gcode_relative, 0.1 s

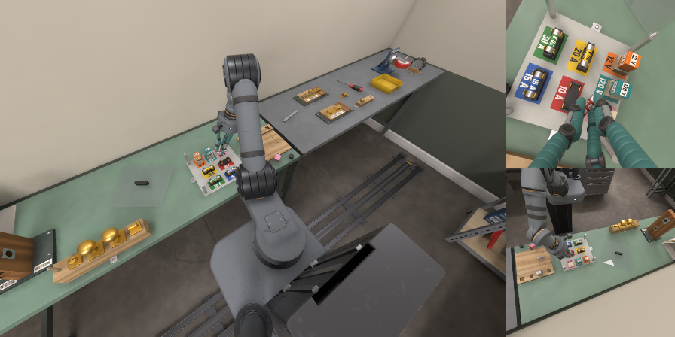R 575 -61 72, 5 39 -92, 43 82 37, 16. Base. Camera -1 128 753, 47 -32 -82, -56 -83 0

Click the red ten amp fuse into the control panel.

G91 G1 X-9.3 Y1.1 Z-3.3 A2.0 B-2.5 C6.1 S0.1
